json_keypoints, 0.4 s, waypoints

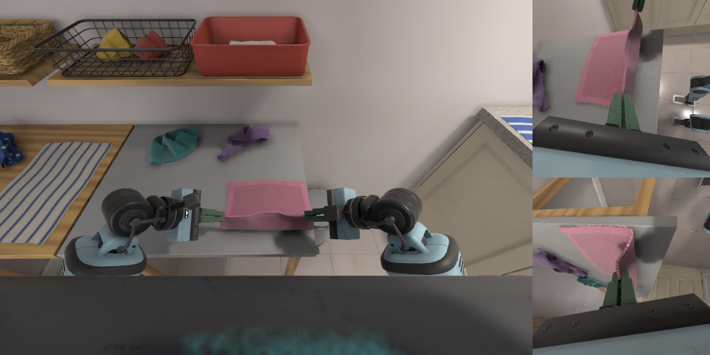R 386 -115 91, 32 61 -72, -91 0 -41, 3. L 380 123 99, 32 -61 -72, -91 -1 -40, 3. Base. Head 0 52. Camera 130 0 581, 62 0 -79, 0 -100 0
{"right": {"points": [347.0, -189.2, 177.6, 396.5, -115.5, 96.0, 375.6, -115.5, 86.6]}, "left": {"points": [340.7, 196.2, 185.5, 369.3, 122.5, 94.6, 390.0, 122.7, 103.7]}, "base": [0.0, 0.0, 0.000], "head": [0.000, 0.906]}

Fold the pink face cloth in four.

{"right": {"points": [395.9, -189.3, 195.4, 427.8, -115.8, 105.4, 405.8, -115.7, 100.4]}, "left": {"points": [390.1, 195.6, 202.8, 401.1, 121.8, 108.3, 420.6, 121.9, 112.5]}, "base": [0.0, 0.1, 0.000], "head": [0.000, 0.905]}
